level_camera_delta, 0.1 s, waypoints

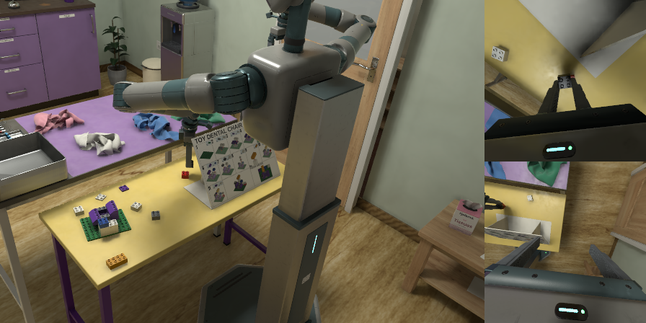R 230 669 1892, 0 100 0, 72 0 69, 128. L -139 1063 1623, 0 100 1, 9 1 -100, 30. Base. Camera 1134, 5 54 84, 100 -9 0

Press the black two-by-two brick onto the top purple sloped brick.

R500500500500500500500 L460491445499498500490 B500500500
